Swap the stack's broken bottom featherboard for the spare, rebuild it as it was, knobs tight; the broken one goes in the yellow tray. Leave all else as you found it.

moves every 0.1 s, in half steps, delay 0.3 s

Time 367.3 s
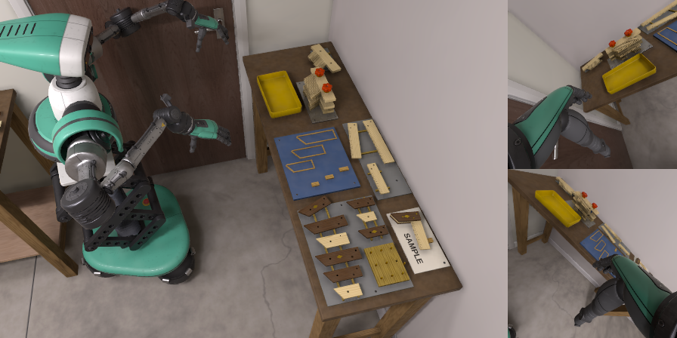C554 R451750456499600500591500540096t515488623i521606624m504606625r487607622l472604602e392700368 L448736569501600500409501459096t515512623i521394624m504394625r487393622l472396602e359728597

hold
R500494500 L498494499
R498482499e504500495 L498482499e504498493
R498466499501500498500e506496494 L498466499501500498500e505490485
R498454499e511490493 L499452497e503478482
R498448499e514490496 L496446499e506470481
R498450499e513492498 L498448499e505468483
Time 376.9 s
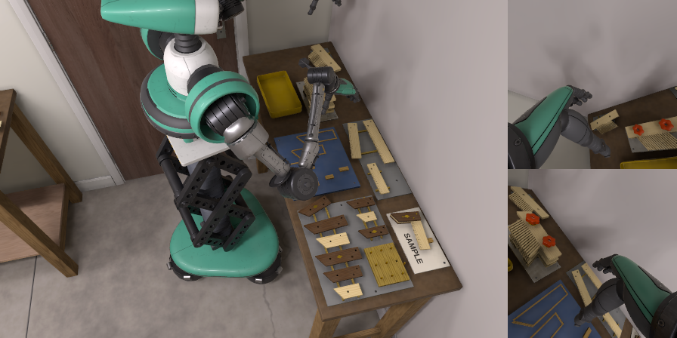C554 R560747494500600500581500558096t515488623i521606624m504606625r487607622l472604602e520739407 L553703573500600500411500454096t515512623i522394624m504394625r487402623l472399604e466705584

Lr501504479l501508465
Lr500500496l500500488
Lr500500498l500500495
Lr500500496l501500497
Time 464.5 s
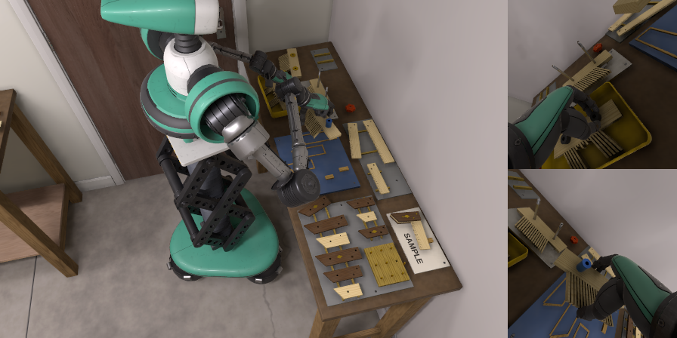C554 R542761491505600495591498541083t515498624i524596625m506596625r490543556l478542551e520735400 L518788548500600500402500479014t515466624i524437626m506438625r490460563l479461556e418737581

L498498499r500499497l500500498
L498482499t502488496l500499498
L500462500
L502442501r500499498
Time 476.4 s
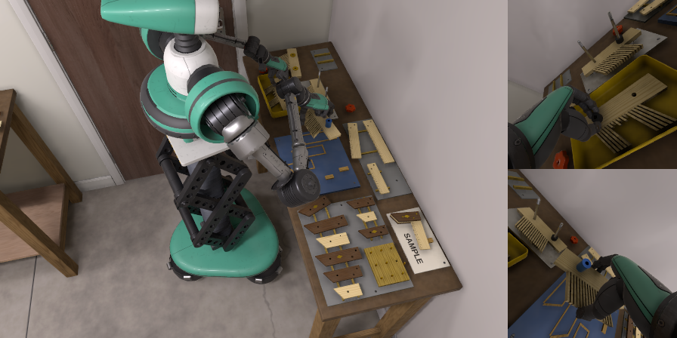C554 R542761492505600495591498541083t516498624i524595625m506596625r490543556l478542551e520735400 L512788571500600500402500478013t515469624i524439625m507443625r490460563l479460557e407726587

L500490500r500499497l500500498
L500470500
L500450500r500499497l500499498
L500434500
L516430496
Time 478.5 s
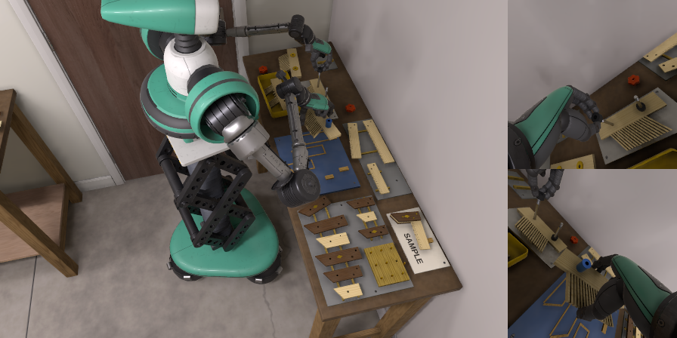C554 R542761491505600495591498541083t515498624i524595625m506596625r490543556l478542551e520735400 L553762563500600500403500478012t515468624i524439625m506443625r490458556l478458551e449731579

L499500502
L499500504
L499502504
L499504502
L500506500
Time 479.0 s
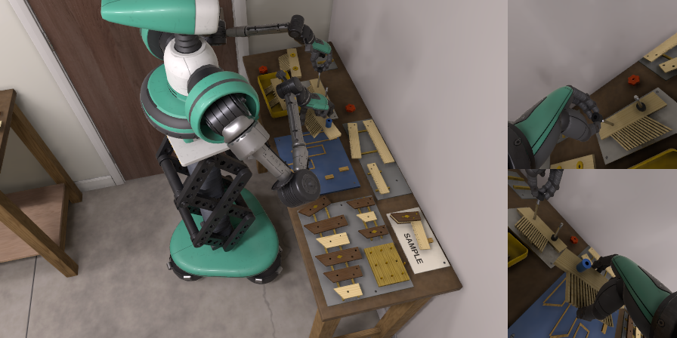C554 R542761491505600495591498541083t515498624i524595625m506596625r490543556l478542551e521735400 L553762563500600500403500478012t515468624i524439625m506443625r490458556l478458551e449731579

L500506500
L500506500
L500506500
hold
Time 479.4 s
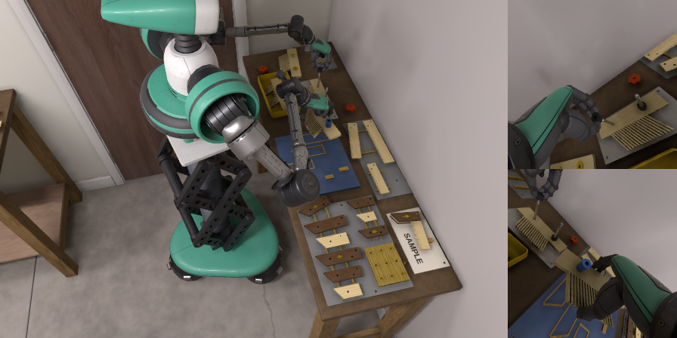C554 R542761492505600495591498541083t515498624i524595625m506596625r490543556l478542551e520735400 L553763563500600500403500478012t515468624i524439625m506443625r490458556l478458551e449732579

Rt500530499m500485499 L498502499
hold
L500500500
hold
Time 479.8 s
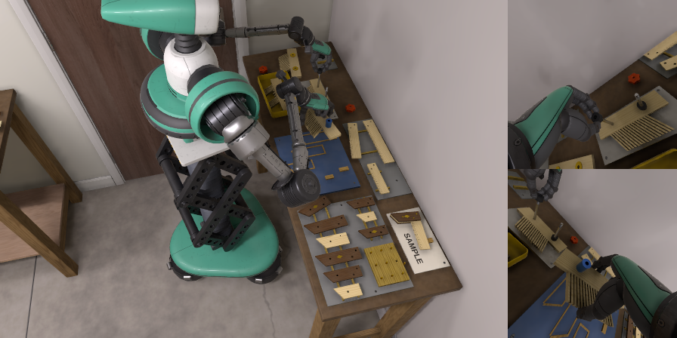C554 R542761492505600495591498541083t515498624i524595625m506596625r490543556l478542551e520735400 L554764563500600500402500478012t515468624i524439625m506443625r490458556l478458551e448732579

L500502500
L500510500
L500516500
L498518499
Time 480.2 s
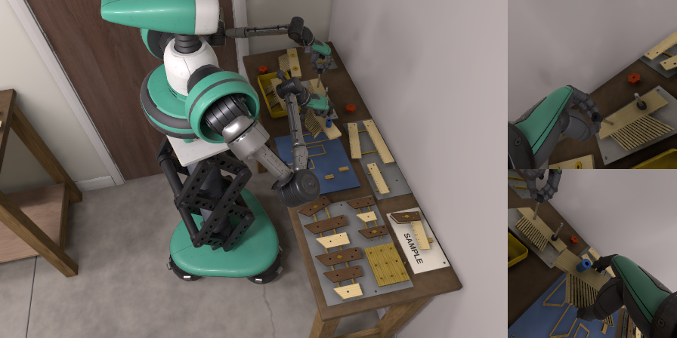C554 R542761492505600495591498541083t514498624i524595625m506596625r490543556l478542551e520735400 L553765563500600500403500478012t515468624i524439625m506443625r490458556l478458551e448732579

L498514499
L500510500i499508497r499499499
hold
hold
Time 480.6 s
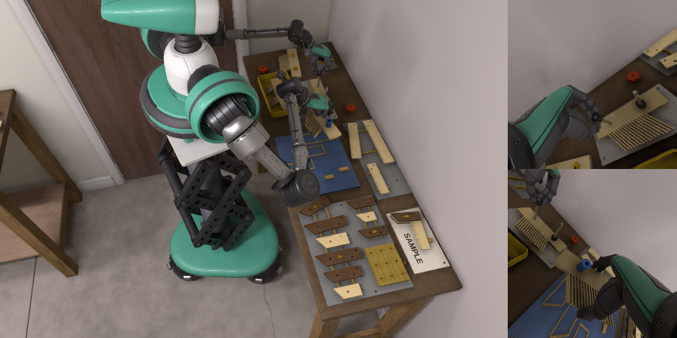C554 R542761492505600495591498541083t514498624i524595625m506596625r490543556l478542551e520735400 L553768563500600500402500478012t515468624i524439625m506443625r490458556l478458551e448733579

hold
L500514500
L498530499
L498548499
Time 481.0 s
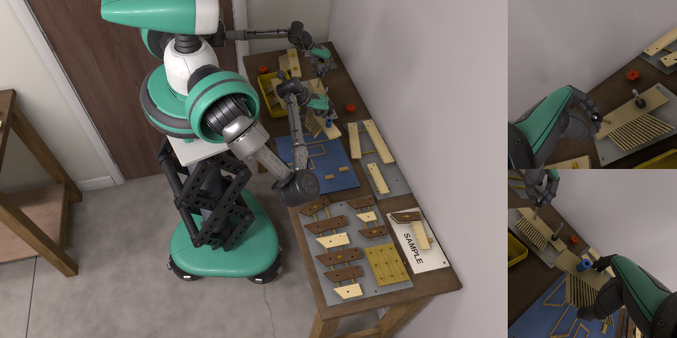C554 R542761492505600495591498541083t514498624i524595625m506596625r490543556l478542551e520735400 L554769563500600500403500478012t514468624i524440625m506443625r489457556l478458551e448733578

L500554500t502487496
L500550500
L498538499
Rt502530499i498482501 L498524499
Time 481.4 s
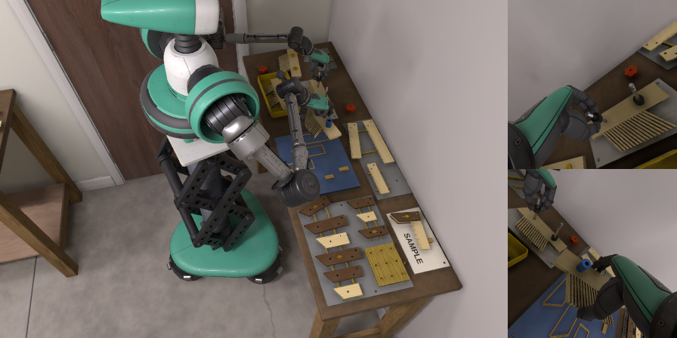C554 R542761491505600495591498541083t514498624i524595625m506596625r490543556l478542551e520735400 L553776563500600500402500478012t514468624i524440625m506443625r489457556l478458551e447735577

L500512500
hold
hold
hold
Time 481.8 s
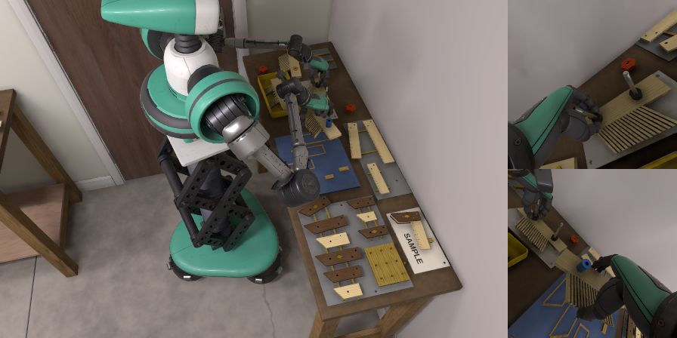C554 R542761491505600495591498541083t515498624i524595625m506596625r490543556l478542551e520735400 L553784563500600500402500478012t514469624i524440625m506443625r489457556l478458551e446737575

Lt501493499i499503499m500503499
L500498500t500499500i500501500m500501500
Lt500501500i500499500m500499500
Lt500501500i500498500m500498500
Lt500502500i500497500m500497500
Lt500502500i500497500m500497500
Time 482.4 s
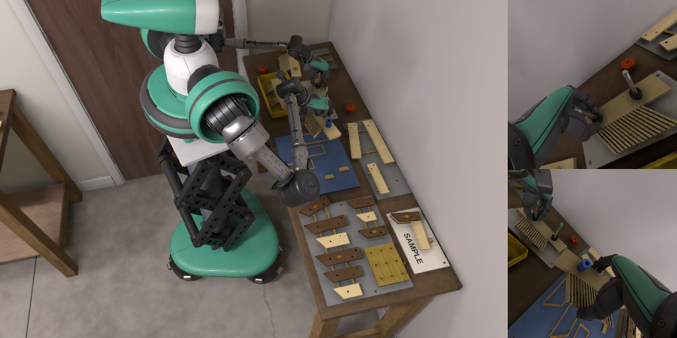C554 R542761492505600495591498541083t515498624i523595625m506596625r490543556l478542551e520735400 L553784563500600500402500478014t514470624i524439625m506443625r489457556l478458551e446737575

Lt500508500i500492500m500488500r500501504l501502502
L498496499t501513500i500486501m500483500l501502503
L498478499t501517500i500482501m500480500r500502507l501502506
L500458500t501518500i499481500m500481500
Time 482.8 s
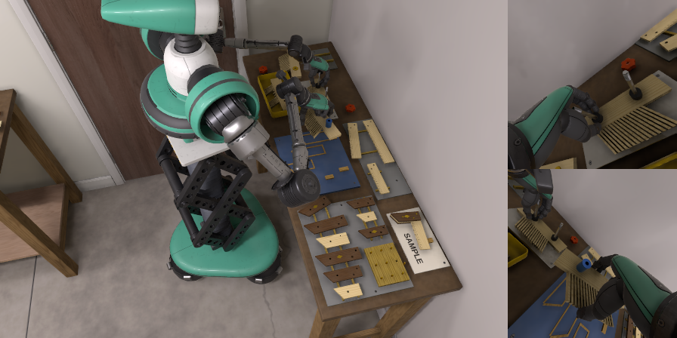C554 R542761492505600495591498541083t515498624i523595625m506596625r490543556l478542551e520735400 L554784563500600500402500478019t514472624i524436625m506440626r489457556l478458551e446737575

L500438500t500519500i499482500m500482500r500500504
R499498502 L500426500t500519500i499483500m500482500r500500502l500500502
R502498515 L500420500t500518498i500483498m500482499r500500502l500500502
R505498533501502498500 L499422502500502500500i500488498m500486499
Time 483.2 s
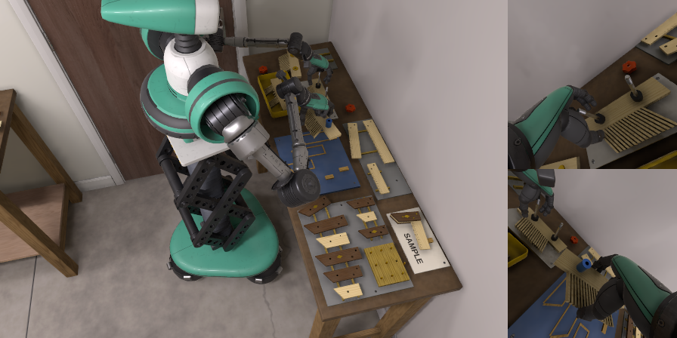C554 R542761492505600495591498541083t515498624i523595625m506596625r490543556l478542551e520735400 L553779563500600500403500478055t515489625i524418626m506419626r490459562l479461557e446736576

R507498552501506498500 L495428509r500500502e507472519
R508494568503508499500 L489438524500502500500m500497500
R510494576503508499500e516512584 L473476548500504500500
R511494581503508499500e515506588 L457518572500506500500
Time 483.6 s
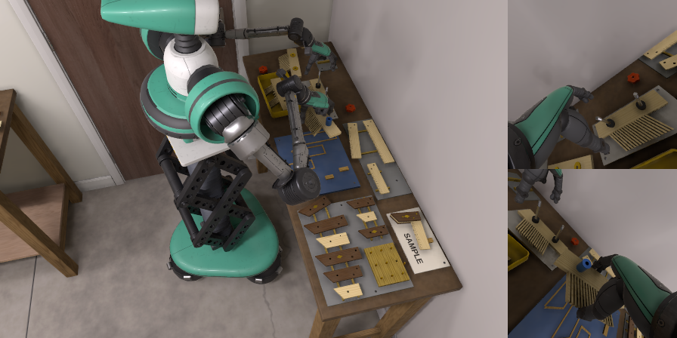C554 R543761495505600495592497540083t515498624i523595625m506596625r490543556l478542551e521737403 L553764563500600500402500478096t515510624i524397625m506397625r490459565l478461559e448733579

R511494585501508498500e509502593 L448542587500508500500
R510494589500508500500e504498595 L448548588500508500500
R512494591503508499500e502494595 L448550587500508500500
R511494593503508499500e498488594 L449550583498508499500
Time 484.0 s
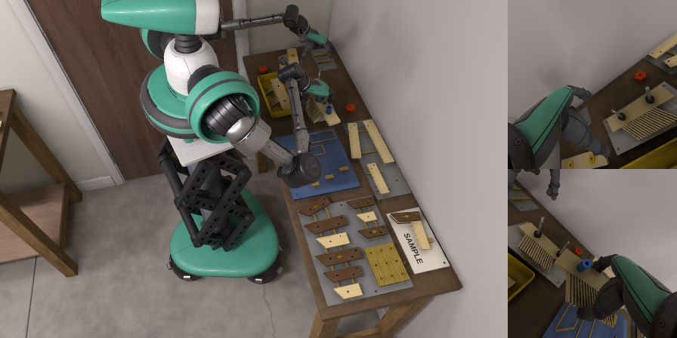C554 R545760510505600496594497535083t515498624i523595625m506596625r490543556l478542551e524739421 L548758572500600500402501481096t515512623i524394624m506394625r490459566l478461559e442729584

R512494596503510499500e493482596 L449550583500508500500
R512494596503510499500e488476595 L451548583500506500500
R511502587503508499500e485476581 L453552578500506500500
R511508573503506499500 L460550567501506498500
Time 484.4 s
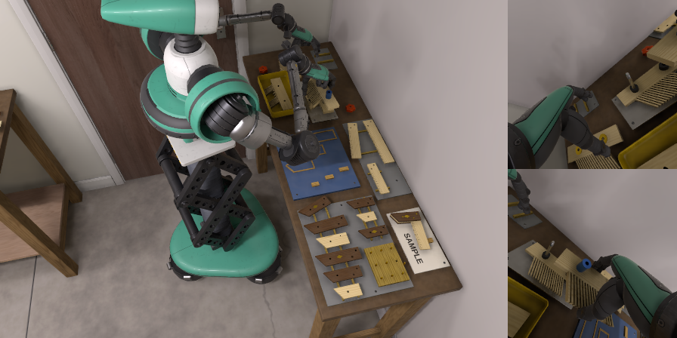C554 R546759530505600496596497529083t515498624i523595625m506596625r490543556l478542551e524738441 L537769591501600500401501487096t515512623i524394624m506394625r490459566l478461559e428727589

R509518547503504499500 L473544546
R503524524 L484536524500502500500
R502522507 L493522508
R502512501 L500510500
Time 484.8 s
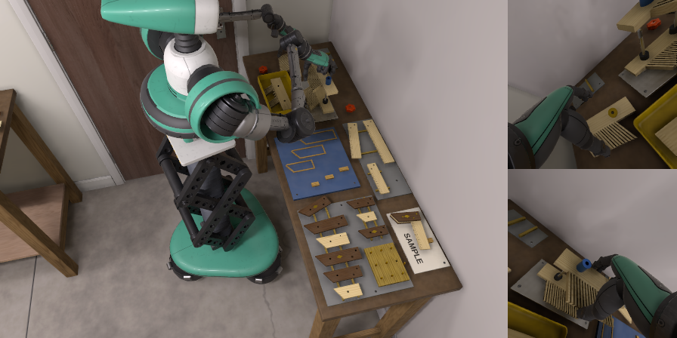C554 R548760548505600496597496523083t515498624i523595625m506596625r490543556l478542551e521733459 L527779607501600500400501492096t515512623i524394624m506394625r490459566l478461559e421725590

R501504498
L501502498
hold
hold
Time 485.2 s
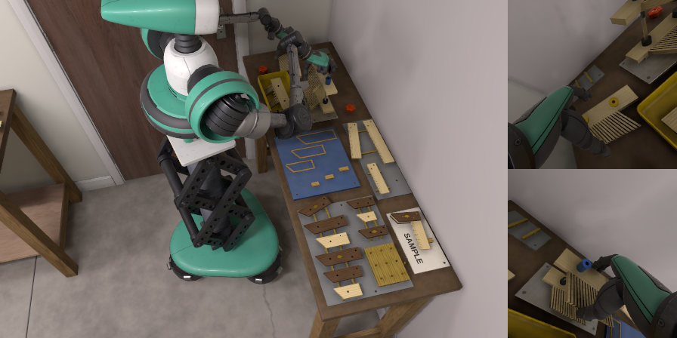C554 R549764551505600497597496522083t515498624i523595625m506596625r490543556l478542551e520733462 L525785611501600500400501493096t515512623i524394624m506394625r490459566l478461559e420726590

hold
hold
hold
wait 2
Rt500530500i500482502
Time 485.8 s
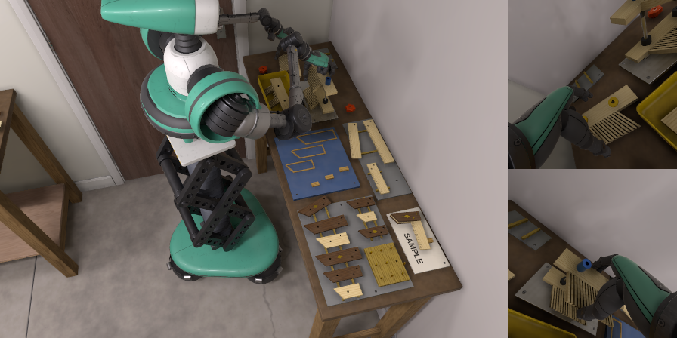C554 R549764551505600497597496523083t515498624i523595625m506596625r490543556l478542551e520733462 L526785610501600500400501493096t515512623i524394624m506394625r490459566l478461559e420726590

hold
hold
hold
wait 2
Rt503531500i499484501m499486499
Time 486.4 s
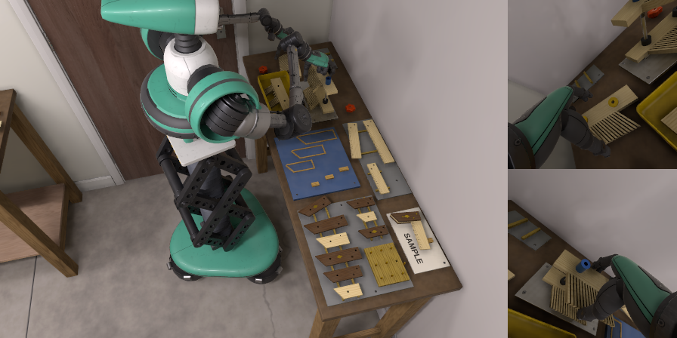C554 R549764551505600497597496523083t514497624i524595626m506595625r490543556l478542551e520733462 L526785610501600500400501493096t515512623i524394624m506394625r490459566l478461559e420726590

hold
hold
hold
hold
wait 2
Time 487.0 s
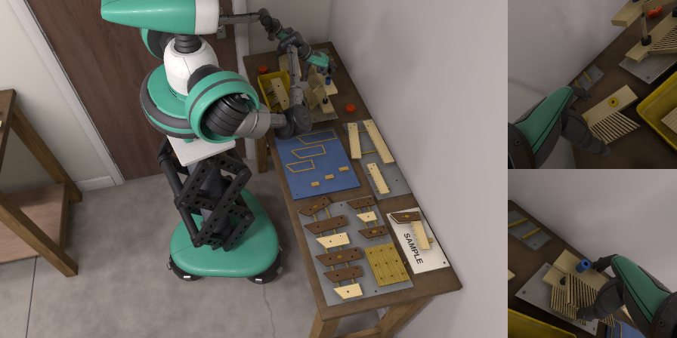C554 R549764551505600497597496523083t514497624i524594626m506595625r490543556l478542551e520733462 L526785610501600500400501493096t515512623i524394624m506394625r490459566l478461559e420726590

hold
hold
hold
hold
hold
hold
Rt503532500i498484501
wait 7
Rt501531499i500483501
hold
hold
hold
hold
hold
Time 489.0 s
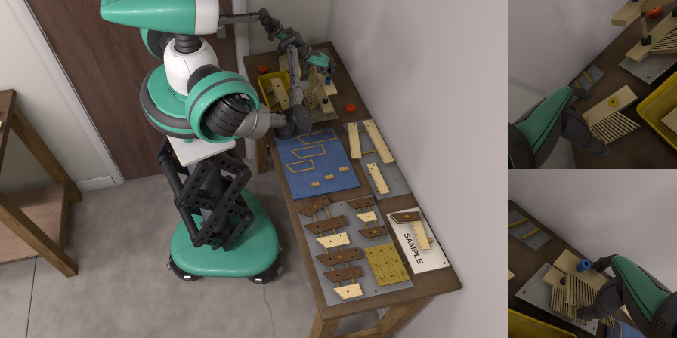C554 R549764551505600497597496523083t516497624i524595626m505595625r490543556l478542551e520733462 L526785610501600500400501493096t515512623i524394624m506394625r490459566l478461559e420726590

hold
hold
hold
Rt500531500m500486499
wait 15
Rt502532499i499484501
hold
hold
hold
hold
hold
hold
hold
hold
hold
R499500497504502501500
R499500497506502502500t503531500
R501502498
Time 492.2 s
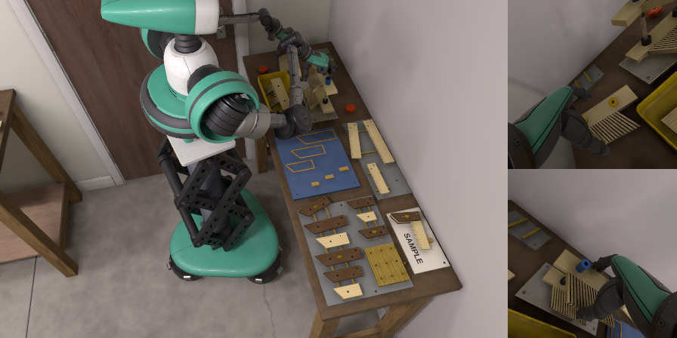C554 R549764551505600497597496523083t514497624i524595626m506595625r490543556l478542551e520733462 L526785610501600500400501493096t515512623i524394624m506394625r490459566l478461559e420726590

R500502500
R500506500
R500506500
R500506500
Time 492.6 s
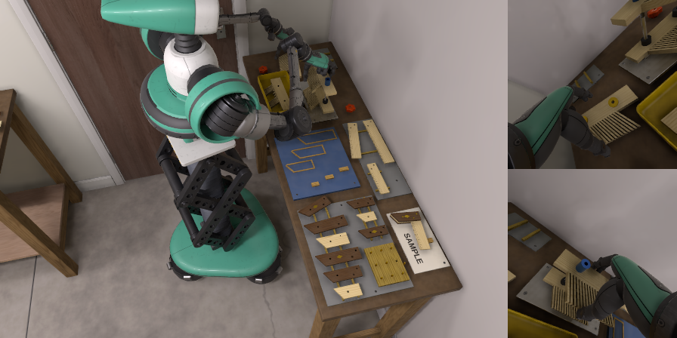C554 R549764551504600499598496522083t516497624i524595626m506595625r490543556l478542551e519734461 L526785610501600500400501493096t515512623i524394624m506394625r490459566l478461559e420726590

R499506497
hold
R500502500
hold
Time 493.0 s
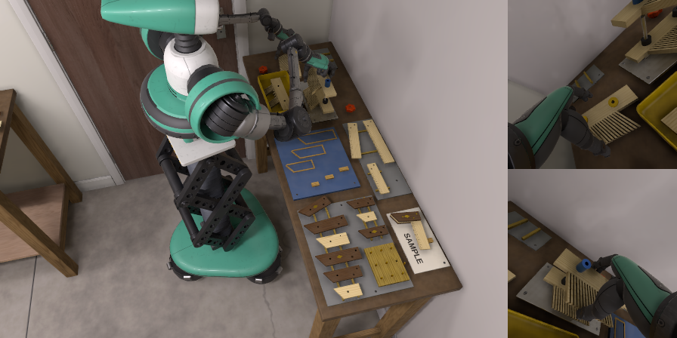C554 R549766551504600499598496521083t516497624i524595626m506595625r490543556l478542551e519734460 L525785610501600500400501493096t515512623i524394624m506394625r490459566l478461559e420726590

hold
Rt501532499
hold
hold
hold
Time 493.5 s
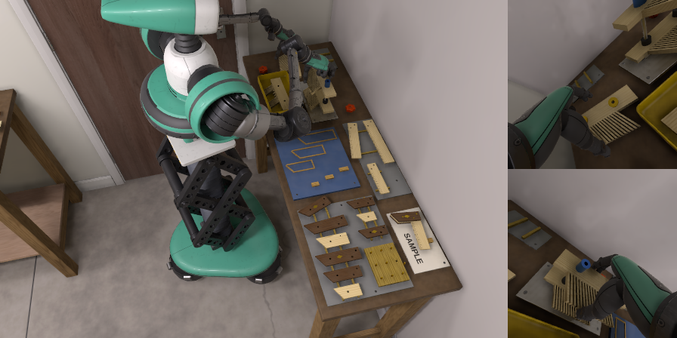C554 R549767551504600499598496521083t516497624i524595626m506595625r490543556l478542551e519735460 L526785610501600500400501493096t515512623i524394624m506394625r490459566l478461559e420726590

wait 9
R498502499t500531499m500486499
R496506499
R496508499
R498506499
R498506499
R498504499 L498498499
hold
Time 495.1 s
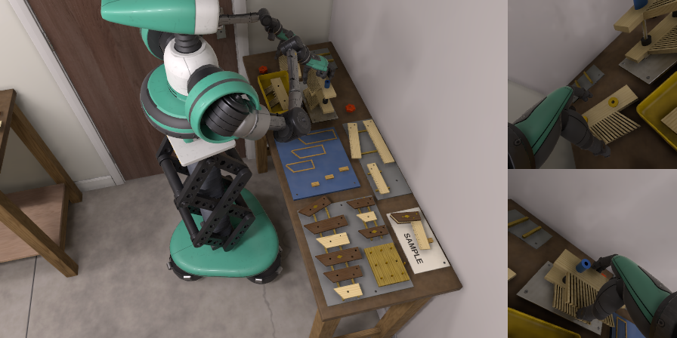C554 R549768551504600499598496521083t515498624i524595626m506595625r490543556l478542551e519735460 L526785610501600500400501493096t515512623i524394624m506394625r490459566l478461559e420726590

hold
hold
hold
hold
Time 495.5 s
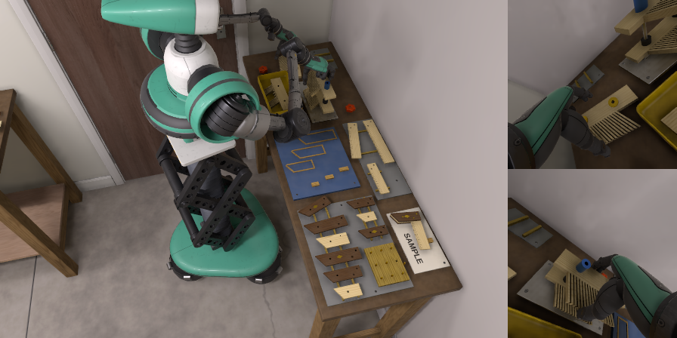C554 R549769551504600499598496521083t515498624i524595626m506596625r490543556l478542551e518736460 L525785610501600500400501493096t515512623i524394624m506394625r490459566l478461559e420726590

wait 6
Rt502531499
hold
R500500500
R502502501
R503504499
R503506499
R501506498
R500504500
hold
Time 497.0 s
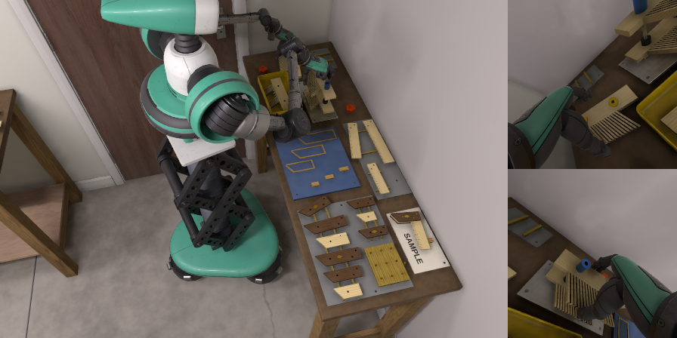C554 R549770551504600499598496522083t515498624i524595626m506595625r490543556l478542551e518736460 L525785610501600500400501493096t515512623i524394624m506394625r490459566l478461559e420726590

hold
hold
hold
hold
